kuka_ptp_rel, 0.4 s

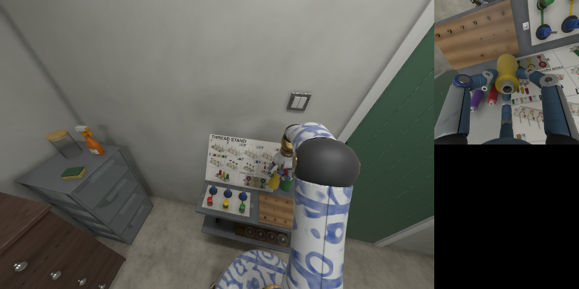R joints -19 28 -21 94 11 60 -56, 541 27 206, 0 0 -100, 64 77 0, 36, tips 0 -25 146, 24 14 146, -22 13 146. Torso joints 550. Base. Camera 21 177 784, 73 23 -65, 30 -95 0

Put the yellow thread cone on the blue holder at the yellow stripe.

PTP_REL {A1 -11.34, A2 -1.17, A3 -0.19, A4 2.43, A5 -0.12, A6 -1.32, A7 10.82}
GRIP(21.3)
SET_torso({t1 1.0})
